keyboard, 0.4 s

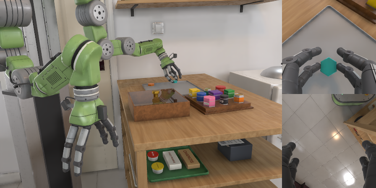R -137 299 520, 0 100 0, 49 1 87, 126, tips 18 -74 147, 18 74 147, -18 74 147, -18 -74 147. L 210 301 1412, 44 82 -36, -63 0 -78, 29, tips 18 22 147, 18 -23 147, -18 -25 147, -18 24 148. Base. Camera 1226, -1 27 96, 100 4 0

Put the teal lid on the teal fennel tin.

L> d49 r11 s82 e3 z2 middle 0 2 -1
